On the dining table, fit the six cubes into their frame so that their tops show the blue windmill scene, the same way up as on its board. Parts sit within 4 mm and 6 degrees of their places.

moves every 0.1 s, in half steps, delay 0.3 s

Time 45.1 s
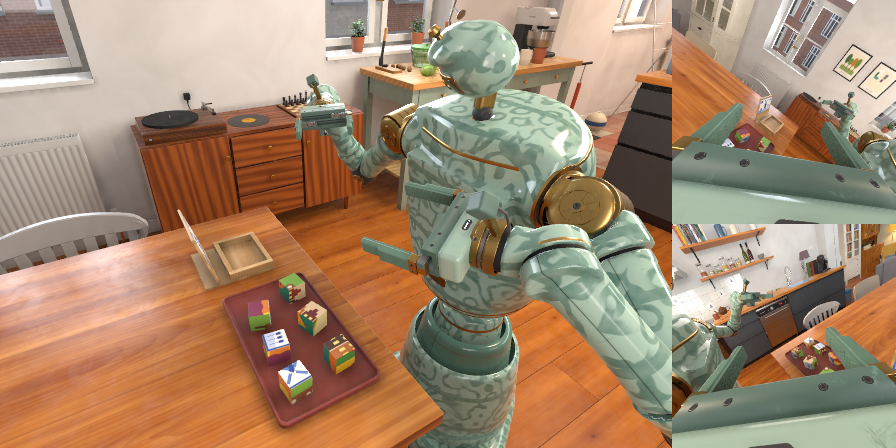C532 R494577469505507400401510496110e524634546 L518573368421508561556469577110e613615316

hold
R501496502 L501496502
R503486501e500488500 L503484501e507480500
R504472502e503474501 L504472502e513462501
R504460502e505462504 L505460504498500501500e512452504
R503452501498500501500e502452506 L504452502e509448503
R501446502e496448508 L500446500e506442501
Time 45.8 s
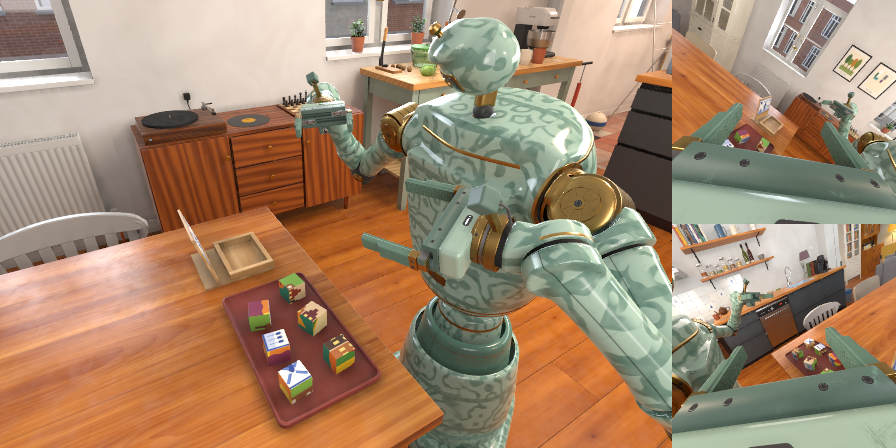C532 R494575469505507400401510496110e523633546 L518570368421508561556469577110e613614316

R501448502e496450508 L500448500e503446501
R500456500e499452506 L500454500e505452504
R500460500e503456505 L500460500e506456506
R500460500e503456505 L500460500e506456506
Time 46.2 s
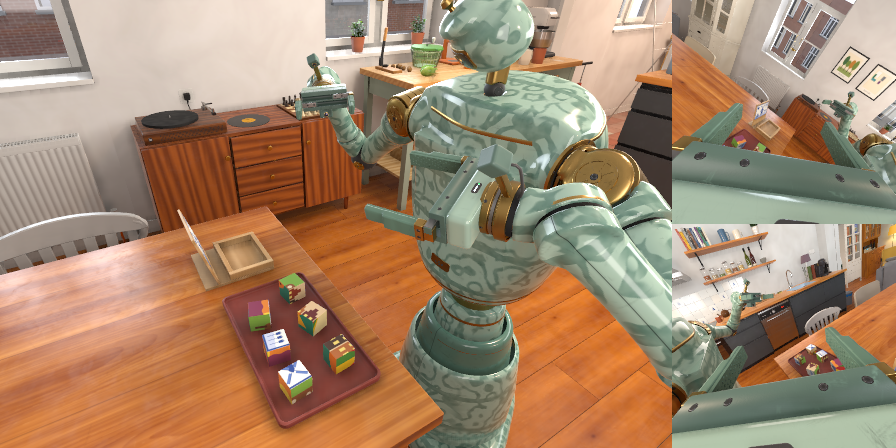C532 R494564469505507400401509496110e523623547 L519559369421508561556470577110e615602316

R500458500e502454506 L500458500e506456506
R500460500e503454505 L500458500e506456506
R500458500e502454506 L500458500e505454504
R500460500e502456506 L500460500e505456504
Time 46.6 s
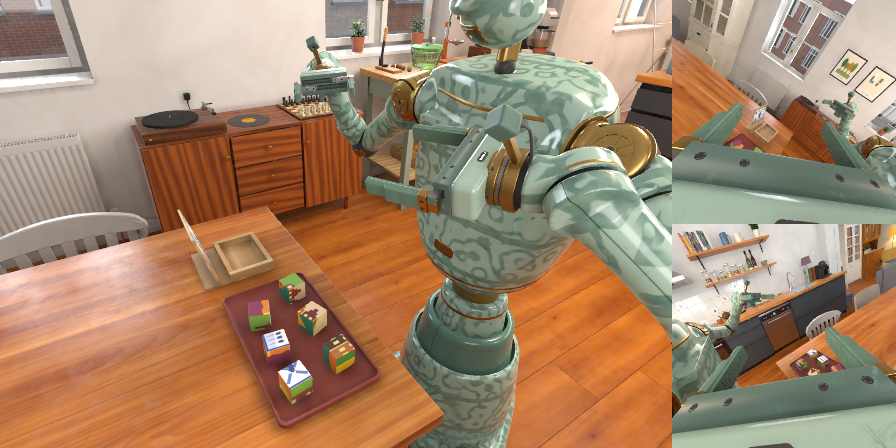C532 R494556469505506400401509495110e524612548 L519551369421508561556470577110e616591317

R500464500e503458505 L500464500e506460506
R500464500e505460504 L500466500e506460506
R500462500e502458503 L500462500e505456504
R500462500502500499500e503458505 L499462498e505456504
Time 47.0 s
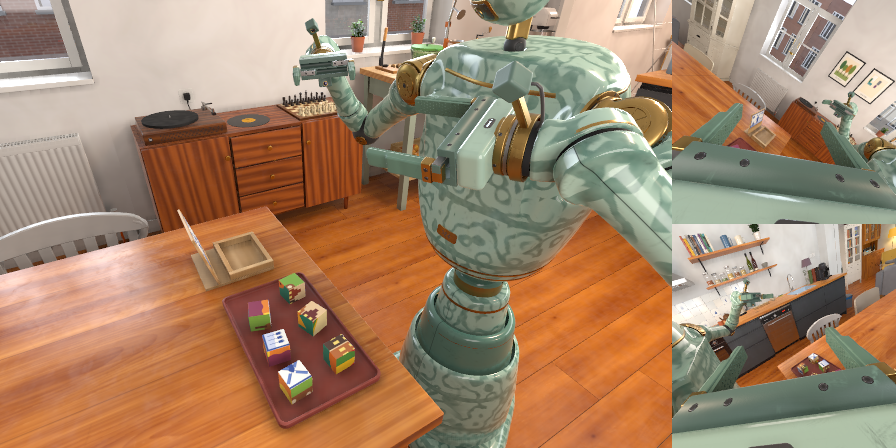C532 R494546469505507400401509496110e524602550 L519541369421508561556470577110e617581318

R500470500e509460503 L499470498e509460506
R500482500e511472502 L500482500502500499500e511470505
L500494500e506486501
hold
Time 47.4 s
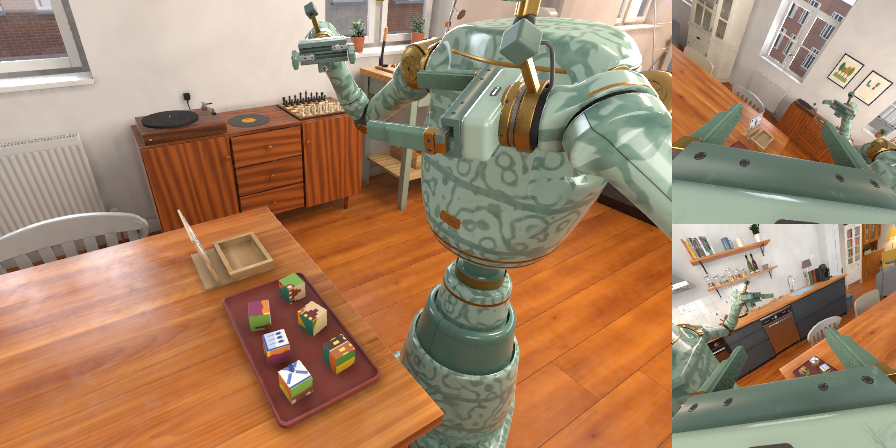C532 R494537469505507400401510495110e525593551 L518533368421508561556470577110e618572319

R497498499
hold
hold
B501501500
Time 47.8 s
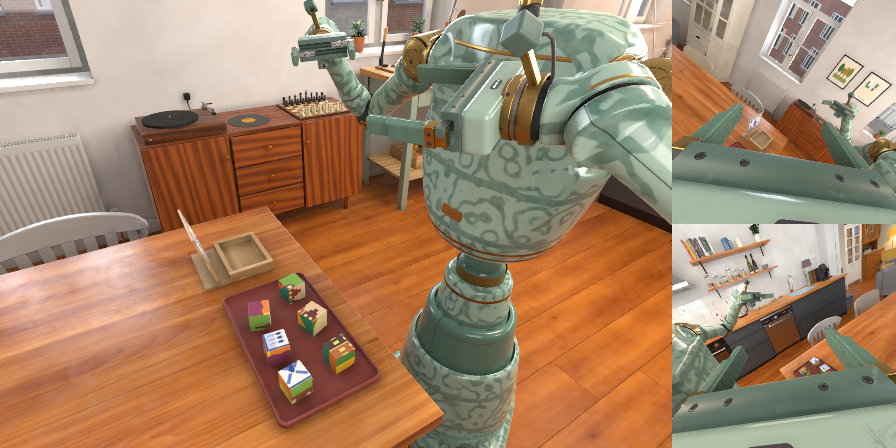C532 R494536469505507400401510496110e526589551 L518532368421508561556469577110e619568319

B504506500
B510514500
B517523500
B522530499
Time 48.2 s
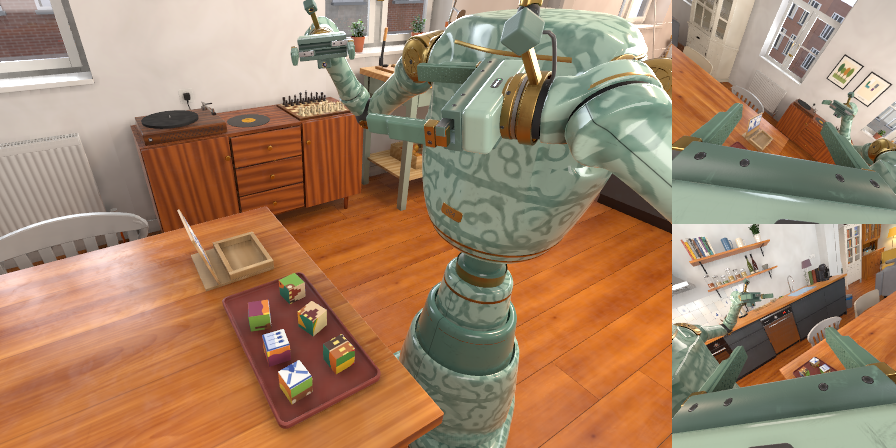C532 R494536469505507400401510496110e526589551 L518532368421508561556469577110e619568319

B526534499
B528536500
B527536500
B524533499
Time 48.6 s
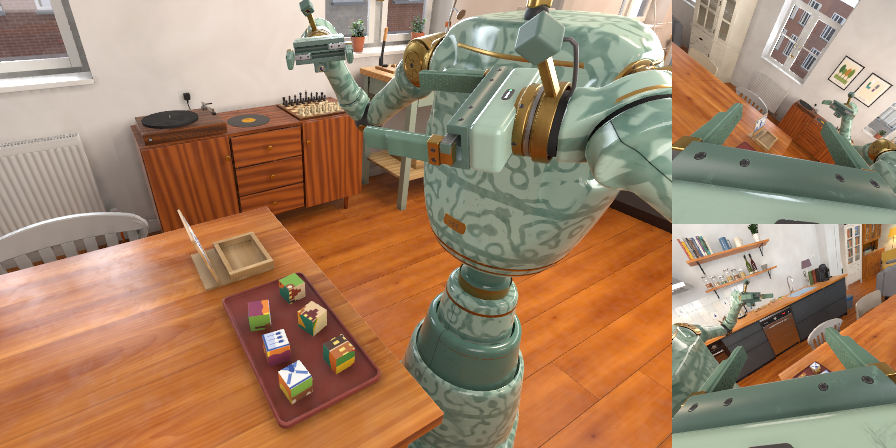C532 R492536458505507400401510496110e525589539 L517532357421508561556469577110e618568308

B520528499
B515521500
B509511500
hold
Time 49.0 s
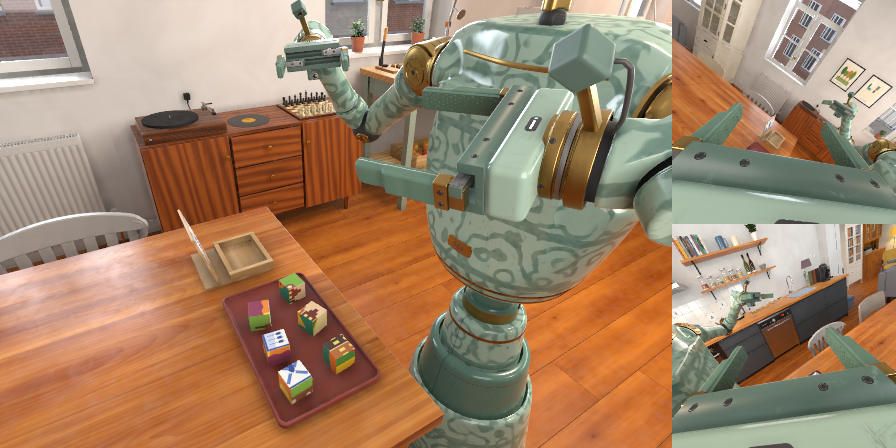C532 R490536436505507400401510496110e522589520 L514532335421508561556469577110e615568288

hold
hold
hold
hold
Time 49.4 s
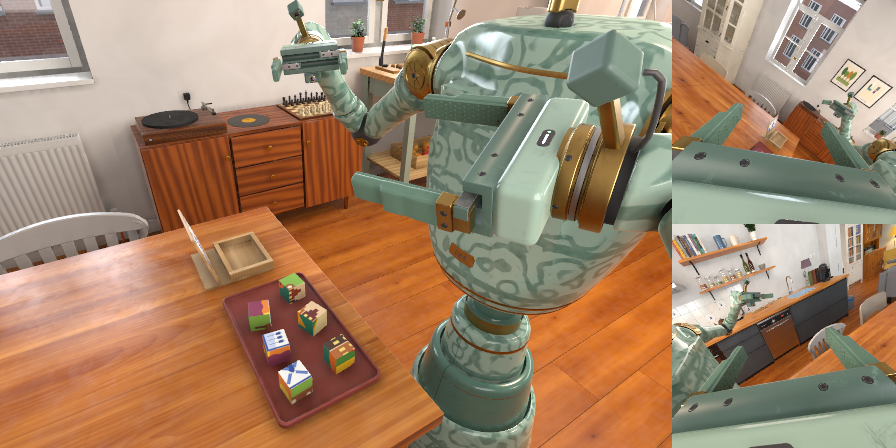C532 R489536431505507400401510496110e522589513 L513532330421508561556469577110e614568281

hold
R501500502
hold
hold
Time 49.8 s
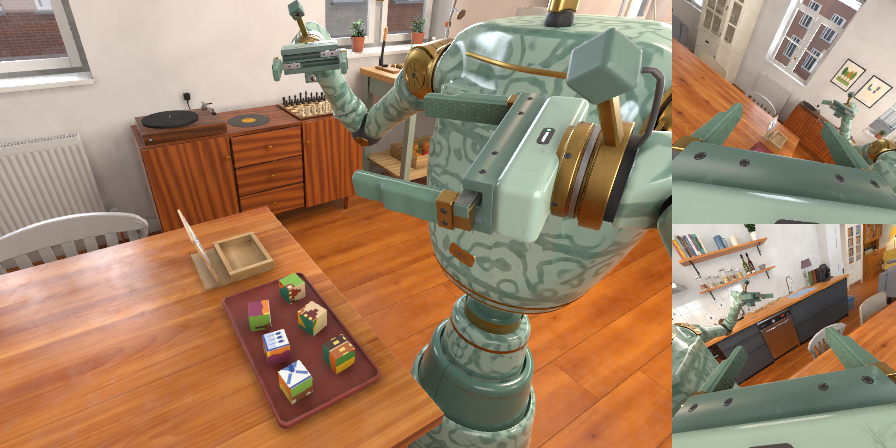C532 R489536431505507400401510496110e522589513 L513532330421508561556469577110e614568281

R499504498501490494500
R496508498501476487500
R493520497498458475500
R493532493494444458500
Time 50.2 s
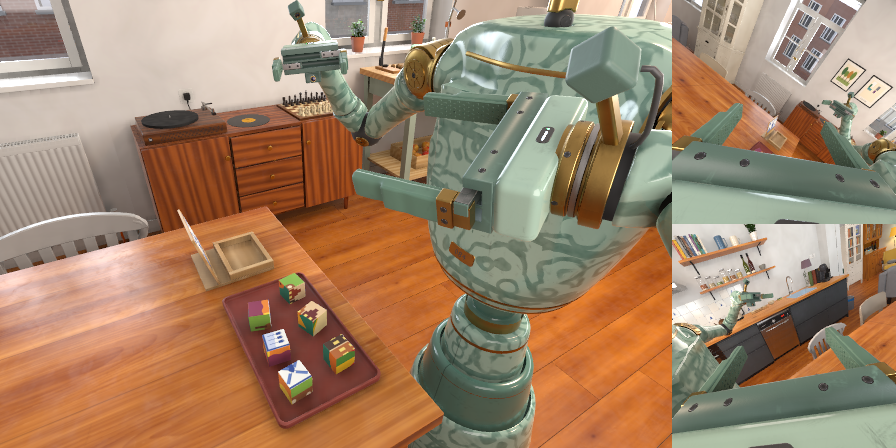C532 R489536431506507400401510495110e522589513 L513532330421508561556469577110e614568281

R494550484485442442500
R497568473479450430500
R507586457475466420500
R517598440478484414495
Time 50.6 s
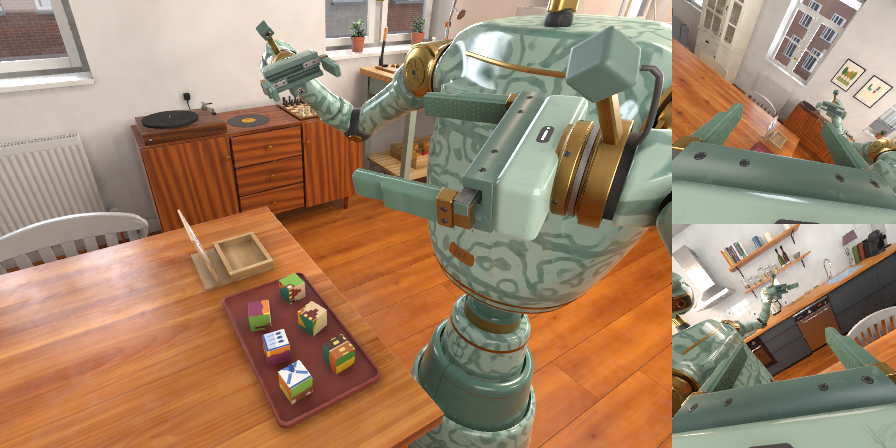C532 R487542430540497409414533461110e515586512 L513532330421508561556469577110e614568281

R525596430486500411500
R526588427492512409493
R517578433496522408500
R505570443503526408493
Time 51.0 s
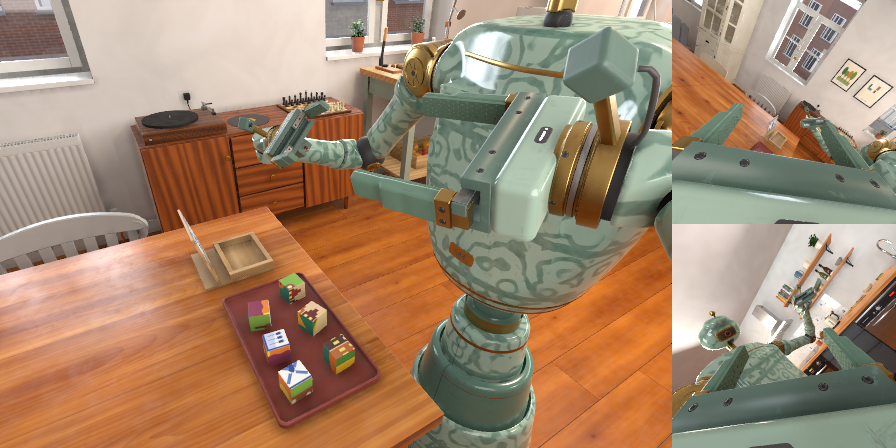C532 R488559421546457422452562437105e523601499 L513532330421508561556469577110e614568281

R490570456508528408500
R477572470509530410492
R469580482511530408500
R467588494512530407493
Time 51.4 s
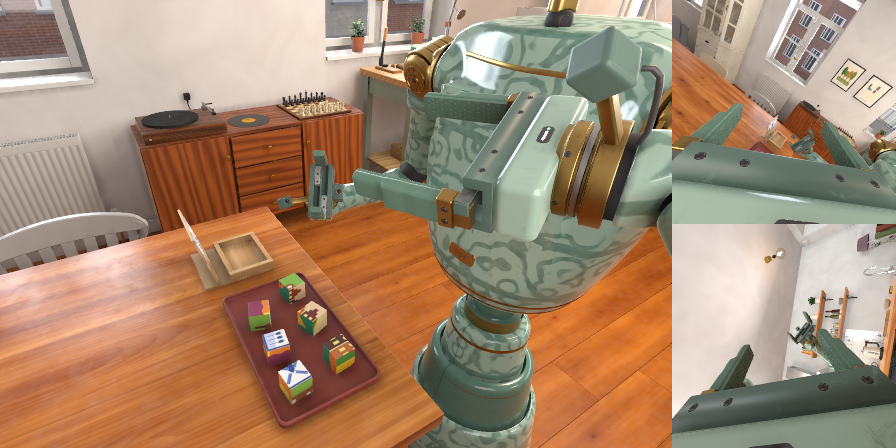C532 R492577406496438422495578438091e554612489 L513532330421508561556469577110e614568281

R471598503512530407500
R477608508512528407493
R488614511512524407500
R501618512514522406495
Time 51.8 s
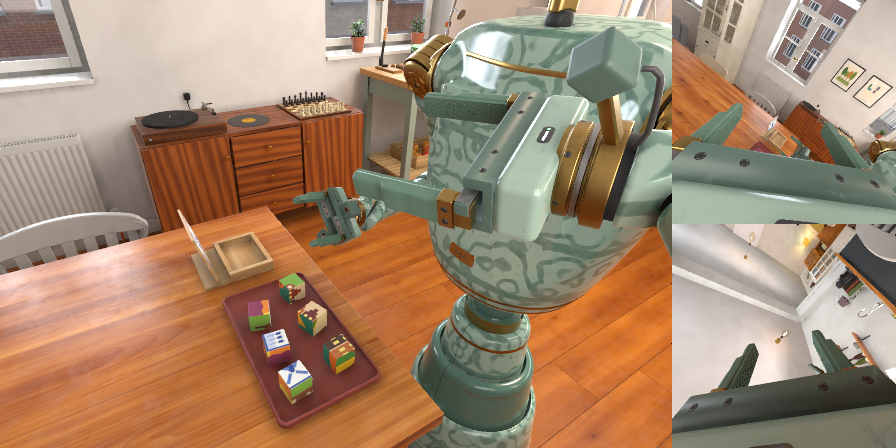C532 R485598401438472427542568439076e574610485 L513532330421508561556469577110e614568281

R516620506518518406500
R529616500522512408500
R533600495528506416500
R528576495530500429500
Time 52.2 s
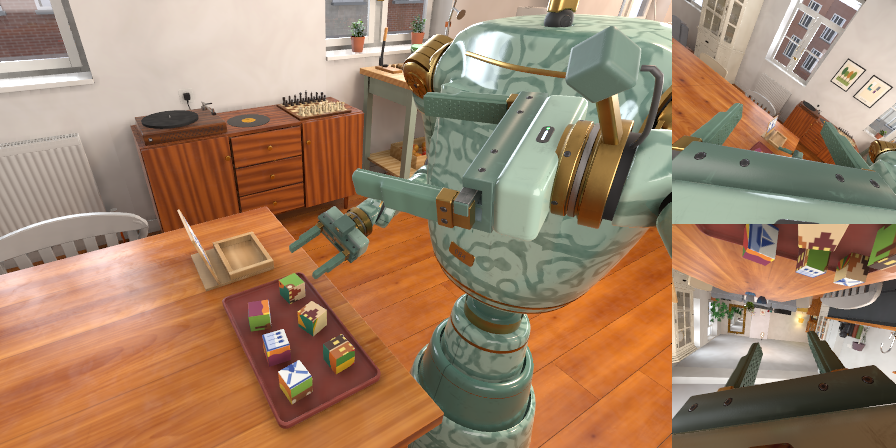C532 R483620402425522437566537434064e571608491 L513532330421508561556469577110e614568281

R518544498525494452500
R504518499518494473500
R498506501509498489500
R498502501505500497500
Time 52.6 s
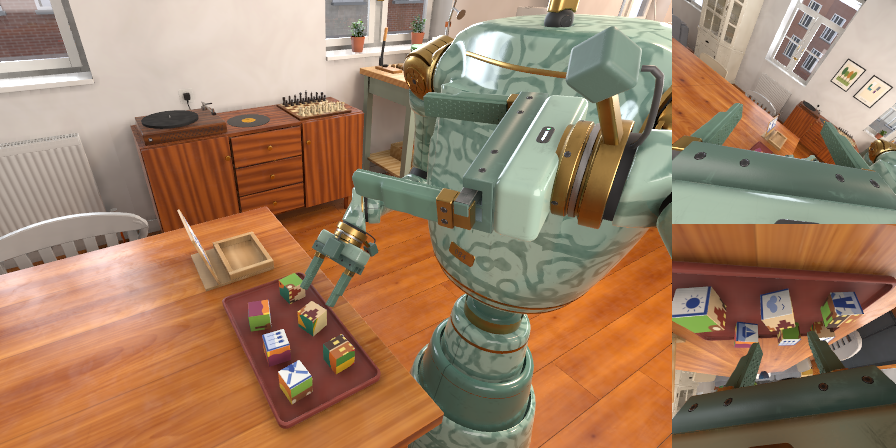C532 R490642401453572450575504434064e560613485 L513532330421508561556469577110e614568281

hold
hold
hold
R495508503
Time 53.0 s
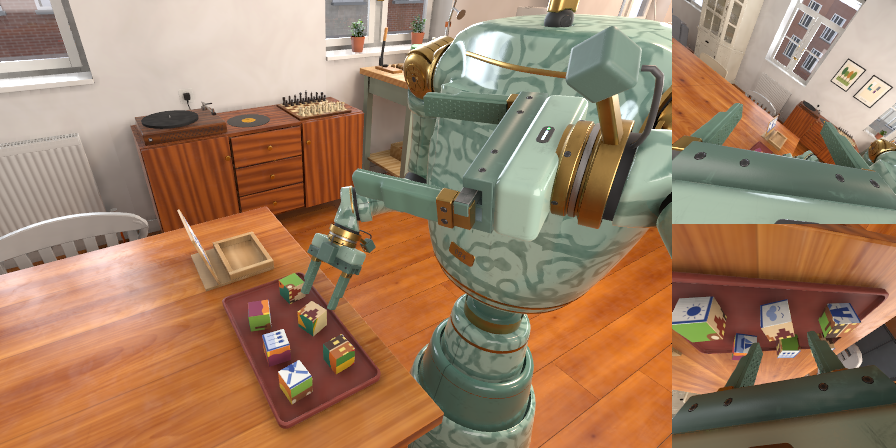C532 R491645401464582456577500436064e556615480 L513532330421508561556469577110e614568281

R490520507
R492534506
R497542502500500500493
R500536500
R501524502
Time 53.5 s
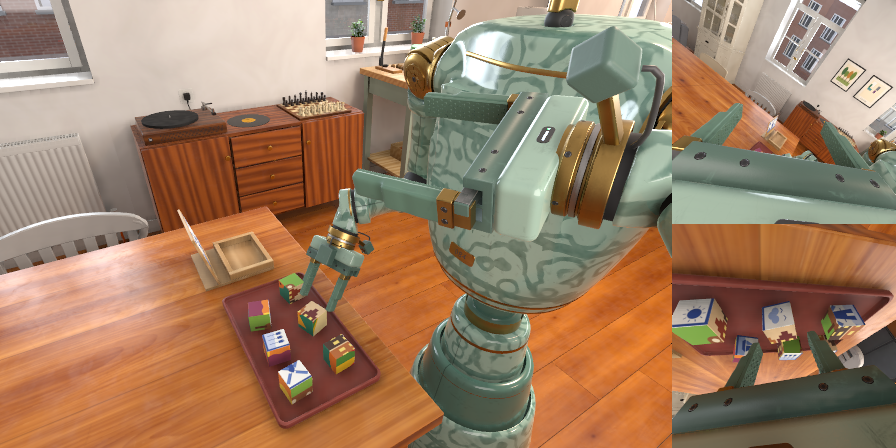C532 R490647402464582456577500436064e555615480 L513532330421508561556469577110e614568281

R501512502
hold
hold
R500498500500500500477
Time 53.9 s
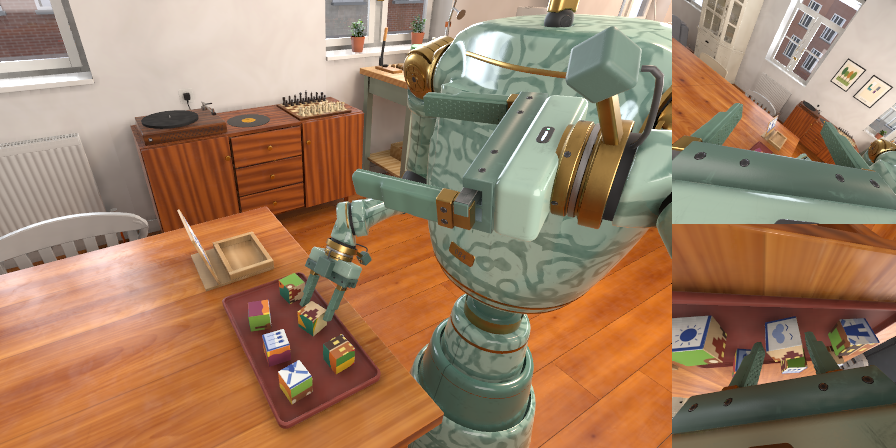C532 R489655402463582456577500436057e555615482 L513532330421508561556469577110e614568281

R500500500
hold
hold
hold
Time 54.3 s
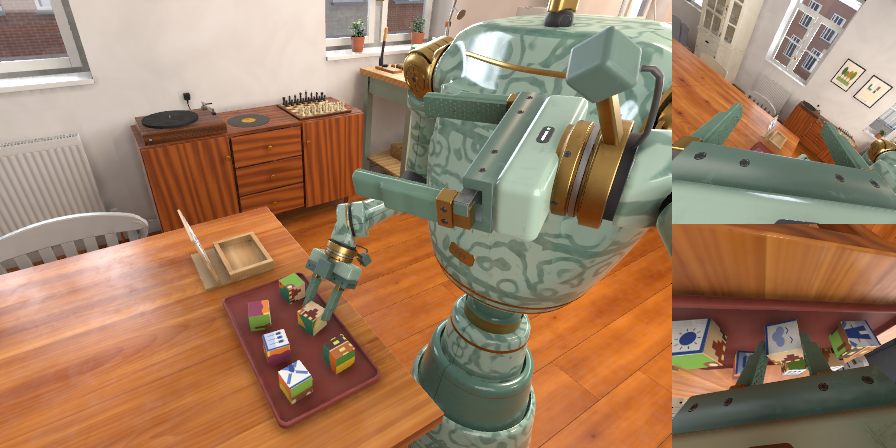C532 R489655402464582456577500436045e555615482 L513532330421508561556469577110e614568281

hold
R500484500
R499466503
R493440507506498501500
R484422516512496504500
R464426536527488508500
